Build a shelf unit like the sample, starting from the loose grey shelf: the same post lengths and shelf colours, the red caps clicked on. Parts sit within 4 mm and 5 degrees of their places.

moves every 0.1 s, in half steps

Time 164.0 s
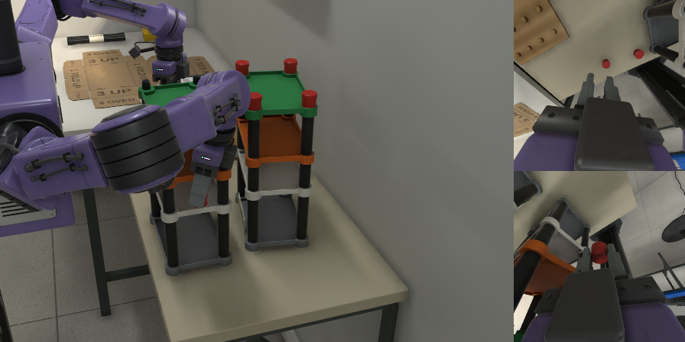C529 R473646491476597503488501401030e465581410 L448652606500600500463500407022e370591637

R485364513500492502500
R480364519498488502500
R473368525498484500500
R465374534500478500500
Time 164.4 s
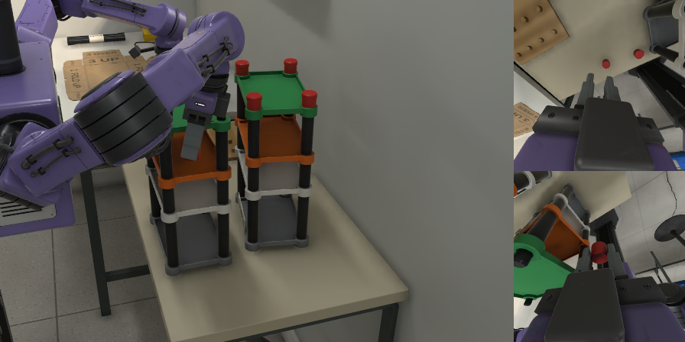C529 R471626494476597501494500400030e461572412 L448652606500600500463500407022e370591637

R457388543500472500500
R450406550500468502500
R445436553500466502500
R447462553500466502500
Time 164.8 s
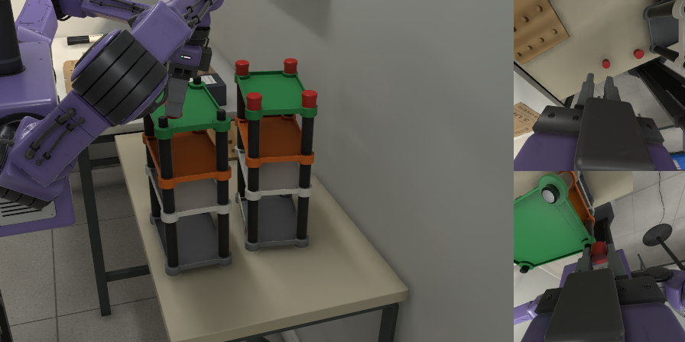C529 R461608503477597496515500401030e459563421 L448652606500600500463500407022e370591637

R457490543500472502500
R468506531502480502500 L500500500
R483510517502488500500
hold
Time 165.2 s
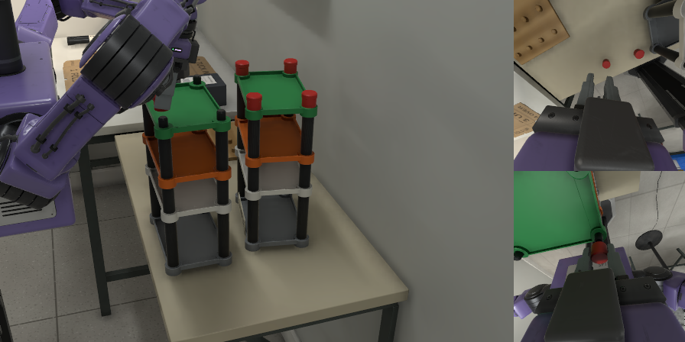C529 R456608508477597494526500404030e460561428 L448652606500600500463500407022e370591637

hold
hold
R500516498
R501532496
R501542496
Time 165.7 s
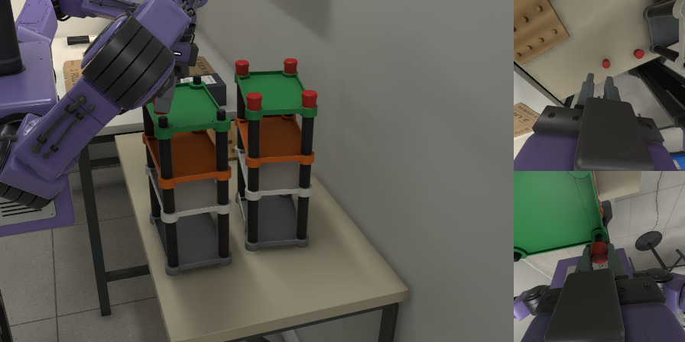C529 R456610508477597494527500404030e461561428 L448652606500600500463500407022e370591637

R500544498
R498542498
R498538500
R500534500
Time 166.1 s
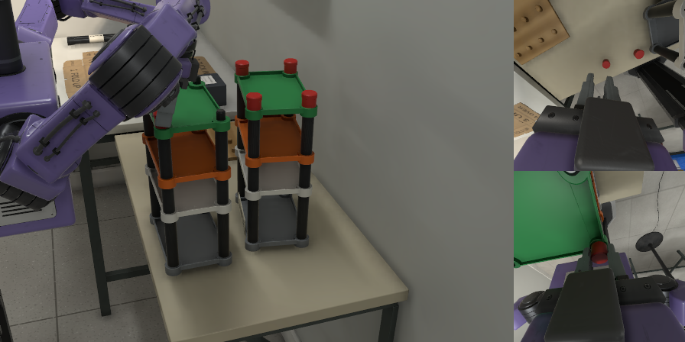C529 R456617508477597494527500404030e463563427 L448652606500600500463500407022e370591637

R500540500
R502542498
hold
hold
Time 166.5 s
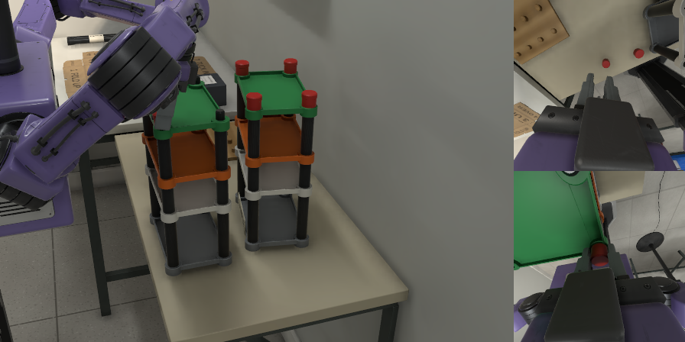C529 R456618508477597494526501404032e463564427 L448652606500600500463500407022e370591637

hold
hold
R500518498
R502506498
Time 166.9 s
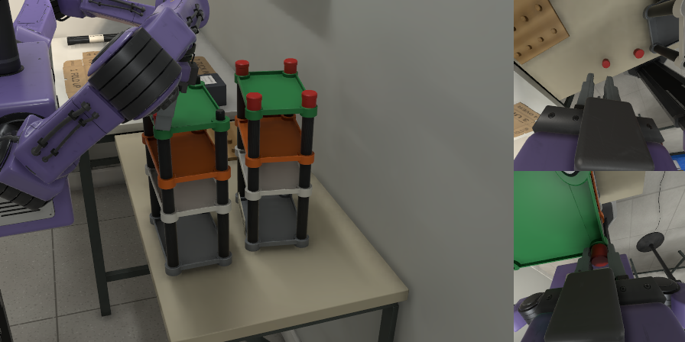C529 R456618508477597494526501404030e463564427 L448652606500600500463500407022e370591637

R502498498
R500490498e491490502
R498488498
hold
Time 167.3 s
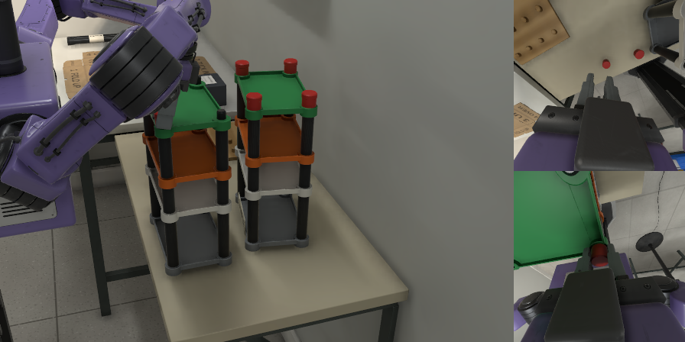C529 R456617508477597494527500404030e462563427 L448652606500600500463500407022e370591637

hold
hold
hold
R500506500
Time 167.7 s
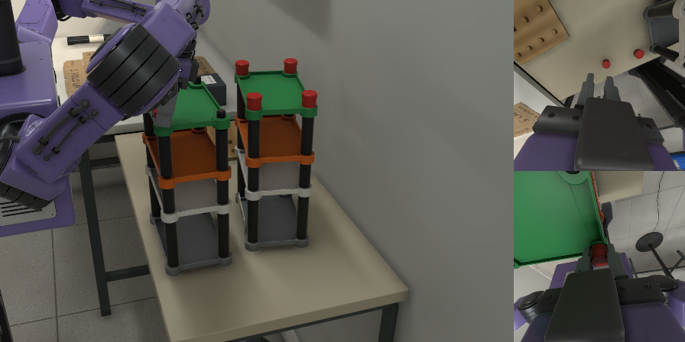C529 R456617508477597494527500404030e462563427 L448652606500600500463500407022e370591637

R500510500500500500521
R500510500
hold
hold
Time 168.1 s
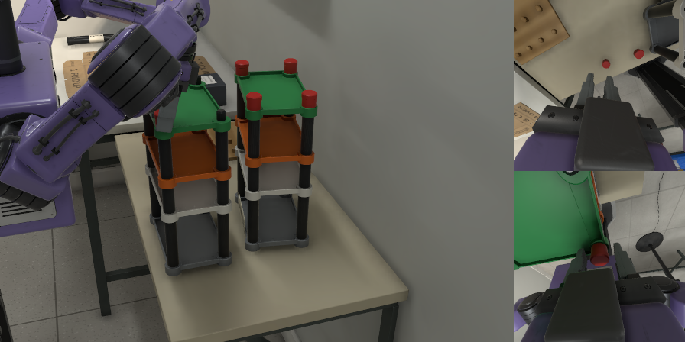C529 R456618508477597494527500404051e463563427 L448652606500600500463500407022e370591637

hold
hold
R500478500 L493522497500496500500e495518505
R500454498 L485548493500492500509
R505436493 L475582491500486500500
